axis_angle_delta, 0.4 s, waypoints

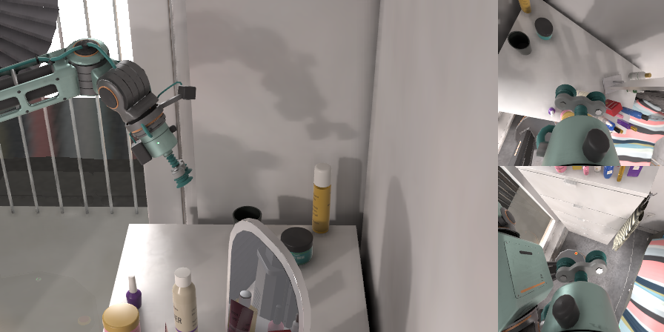R 377 -77 239, 9 56 -82, 99 -17 -1, 40. L 452 607 284, 49 22 -84, 76 -59 29, 40. Camera 1395 -118 1091, -61 57 -55, 69 73 -1

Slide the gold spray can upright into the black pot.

right position: 0.0 -0.1 0.0
left position: 0.0 8.3 -1.9; rotation: -0.18 -0.28 0.94 35.4
